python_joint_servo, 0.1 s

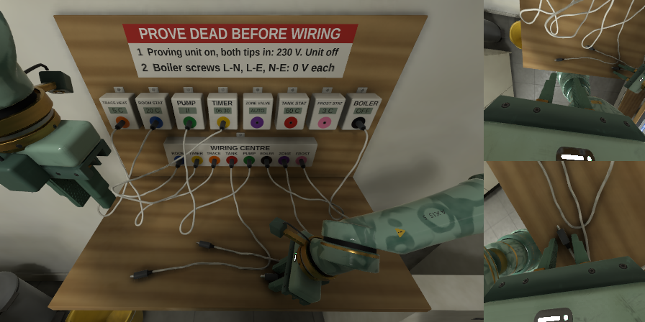R joints 98 41 -120 134 -140 55 -161, 337 -77 115, 14 40 -91, 95 -32 0, 28. L joints 139 57 -104 132 148 -106 101, 345 214 367, 13 -3 -99, -9 -100 2, 30. Torso joints 346. Base. Head 0 39. Camera 149 0 593, 78 0 -63, 0 -100 0
right.servo_j([1.708, 0.710, -2.090, 2.344, -2.436, 0.967, -2.807])
right.gripper.move(0.028)
left.servo_j([2.424, 0.996, -1.819, 2.307, 2.587, -1.846, 1.761])
left.gripper.move(0.030)
torso.move(0.346)
base.move(0.000, 0.000, 0.000)
head.move(-0.001, 0.681)

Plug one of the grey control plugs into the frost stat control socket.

right.servo_j([1.702, 0.706, -2.091, 2.339, -2.445, 0.968, -2.802])
right.gripper.move(0.001)
left.servo_j([2.424, 0.995, -1.819, 2.305, 2.587, -1.847, 1.760])
head.move(0.001, 0.680)
